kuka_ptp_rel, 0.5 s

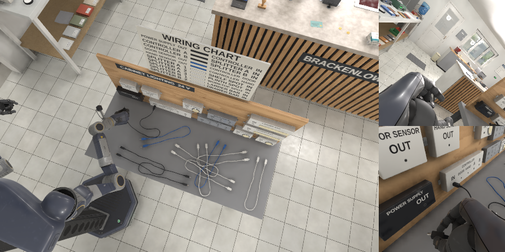R joints 14 30 -50 84 -23 -74 117, 624 -109 85, 60 31 -74, 45 -89 0, 0, tips 15 36 123, 16 57 124, 7 45 63, -10 43 56, -22 42 51. L joints 91 30 -33 70 100 -94 1, 397 447 179, 34 -93 -14, -94 -34 0, 18, tips 15 -24 124, 15 -70 126, 6 -43 75, -10 -40 66, -22 -39 59. Torso joints 669. Base. Camera 258 -663 1402, 29 10 -95, 34 -94 0

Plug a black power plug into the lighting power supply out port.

R: PTP_REL {A1 -10.95, A2 8.77, A3 6.13, A4 -14.45, A5 -3.85, A6 -12.36, A7 17.23}
R: GRIP(0.0)
L: PTP_REL {A1 0.04, A2 -0.04, A3 0.00, A4 0.00, A5 -0.01, A6 -0.03, A7 -0.05}
L: GRIP(18.0)
